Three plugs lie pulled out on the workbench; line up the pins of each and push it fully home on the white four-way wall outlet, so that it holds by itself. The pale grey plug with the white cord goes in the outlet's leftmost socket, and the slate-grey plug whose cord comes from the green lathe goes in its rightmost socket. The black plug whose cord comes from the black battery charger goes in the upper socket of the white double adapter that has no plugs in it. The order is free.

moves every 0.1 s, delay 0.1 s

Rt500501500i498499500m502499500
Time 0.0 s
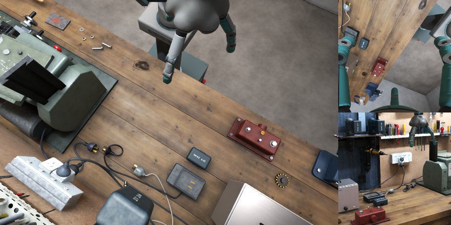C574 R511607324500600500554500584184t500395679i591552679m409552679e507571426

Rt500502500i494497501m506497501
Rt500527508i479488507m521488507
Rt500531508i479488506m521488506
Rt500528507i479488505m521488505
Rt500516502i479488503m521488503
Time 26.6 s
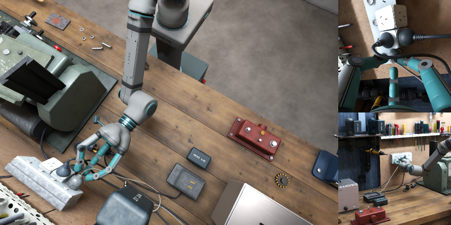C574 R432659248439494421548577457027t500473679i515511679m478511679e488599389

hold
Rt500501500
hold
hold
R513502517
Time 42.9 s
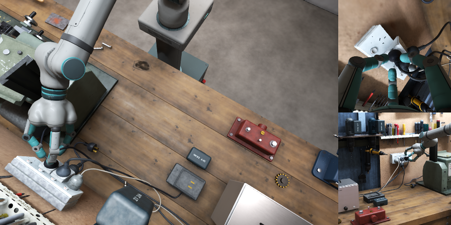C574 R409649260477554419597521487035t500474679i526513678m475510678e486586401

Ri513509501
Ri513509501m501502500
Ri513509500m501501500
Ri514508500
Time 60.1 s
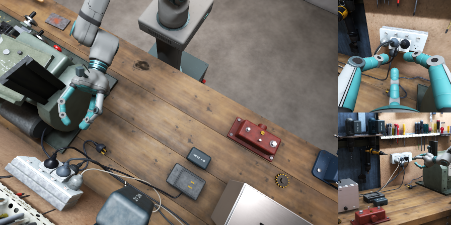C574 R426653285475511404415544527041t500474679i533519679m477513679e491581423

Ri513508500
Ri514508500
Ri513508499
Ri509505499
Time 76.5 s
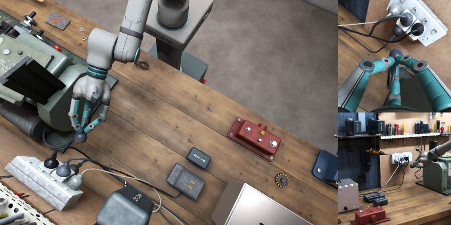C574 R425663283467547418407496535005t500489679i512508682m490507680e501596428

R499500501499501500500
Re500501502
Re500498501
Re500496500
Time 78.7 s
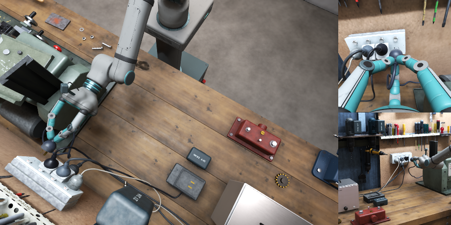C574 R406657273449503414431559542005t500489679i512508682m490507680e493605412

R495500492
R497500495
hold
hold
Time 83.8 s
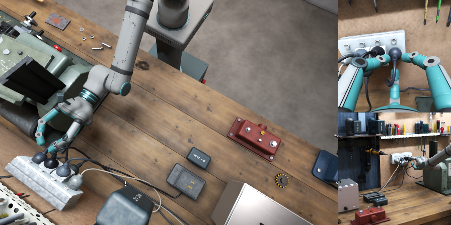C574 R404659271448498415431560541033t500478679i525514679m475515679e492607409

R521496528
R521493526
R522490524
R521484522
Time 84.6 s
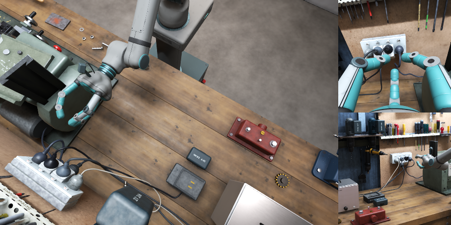C574 R419651288448499415431560541033t500478679i525514679m475515679e501599429

hold
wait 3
R500499499
hold
hold
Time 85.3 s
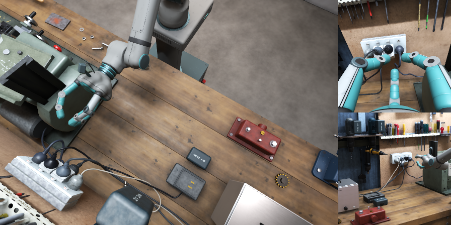C574 R419651288448498415431560541033t500478679i525514679m475515679e501599429

hold
hold
hold
hold
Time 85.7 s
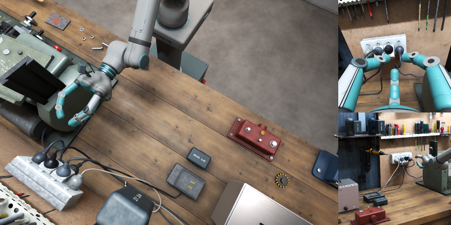C574 R419651288448498415431560541033t500478679i525514679m475515679e501599429

hold
hold
hold
hold
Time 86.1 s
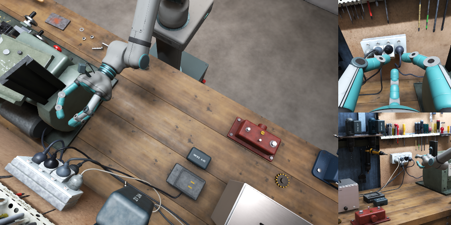C574 R419651288448498415431560541033t500478679i525514679m475515679e501599429

done
